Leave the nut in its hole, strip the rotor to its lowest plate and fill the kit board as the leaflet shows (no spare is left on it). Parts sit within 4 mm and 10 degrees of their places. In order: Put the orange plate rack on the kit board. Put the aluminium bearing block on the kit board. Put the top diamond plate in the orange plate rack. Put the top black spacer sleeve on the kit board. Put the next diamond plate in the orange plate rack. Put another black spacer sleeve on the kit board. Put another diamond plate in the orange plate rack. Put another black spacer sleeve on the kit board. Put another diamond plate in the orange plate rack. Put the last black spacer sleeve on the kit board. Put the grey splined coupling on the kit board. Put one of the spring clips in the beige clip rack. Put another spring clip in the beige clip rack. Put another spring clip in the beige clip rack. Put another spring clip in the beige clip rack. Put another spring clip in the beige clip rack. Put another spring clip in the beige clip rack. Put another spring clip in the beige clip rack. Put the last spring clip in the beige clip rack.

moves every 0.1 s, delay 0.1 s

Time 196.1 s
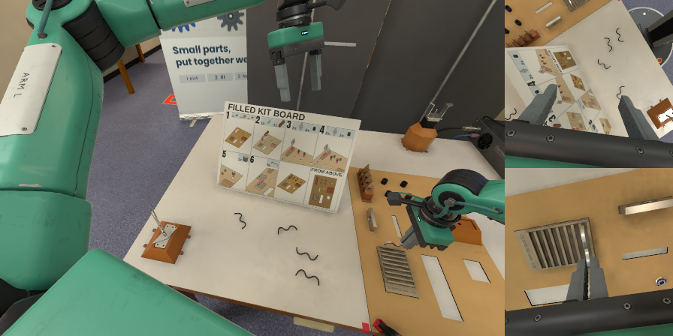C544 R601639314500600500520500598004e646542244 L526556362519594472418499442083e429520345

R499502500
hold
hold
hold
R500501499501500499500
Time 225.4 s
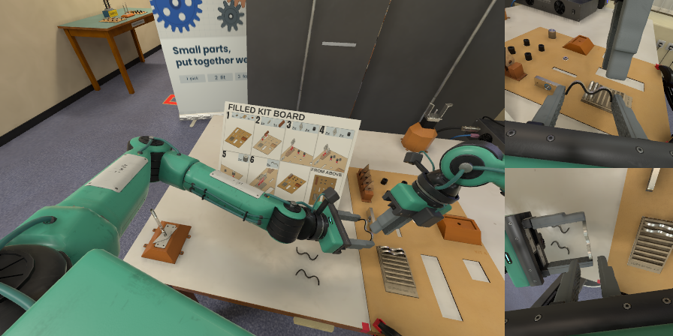C544 R572614311465594498593535509024e645534243 L568623315594534508509500400062e433591347

R496509501
R496509500
R496507499
R497505499
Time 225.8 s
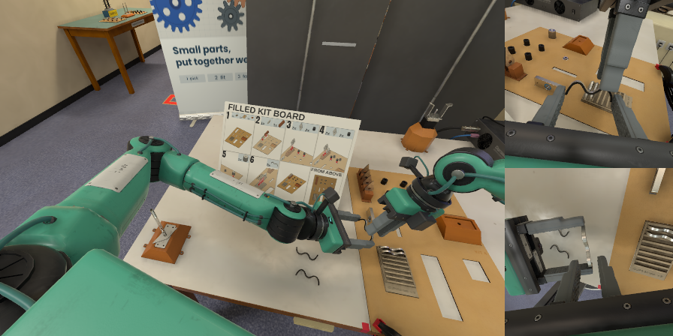C544 R571618312465594498593535509024e645536244 L568623315594534508509500400062e433591347

hold
hold
R500499499500500500476
hold
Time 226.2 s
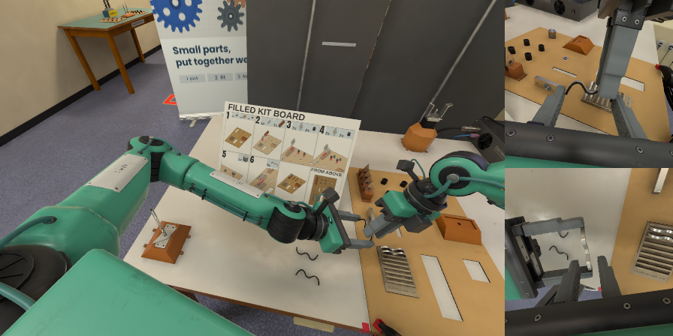C544 R570619312465594498593535509021e645536245 L568623315594534508509500400062e433591347

R499499500
hold
hold
hold
L500499499500500500521
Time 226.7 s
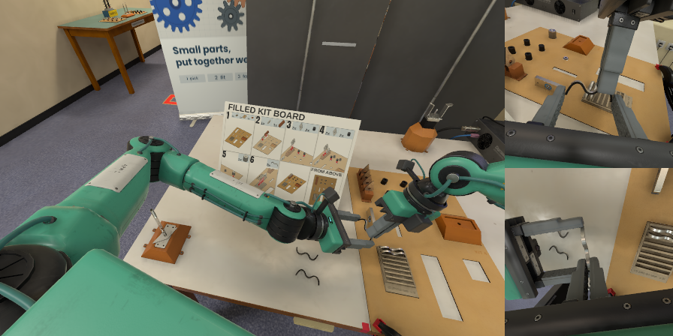C544 R570619312465594498593535509004e645536245 L568623315594534509509500400062e433591347

hold
hold
hold
R501496499 L497499499
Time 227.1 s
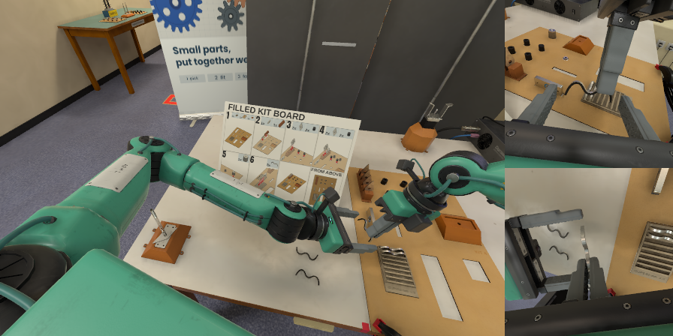C544 R570619312465593498593535509004e645536245 L568623315594534508509500400083e433591347

R502491499 L492497498
R505486499500502499500 L486495497499500501500
R507483499499505499500 L481493496498499502500
R509485499496512497500e499487495 L480495495495498505500
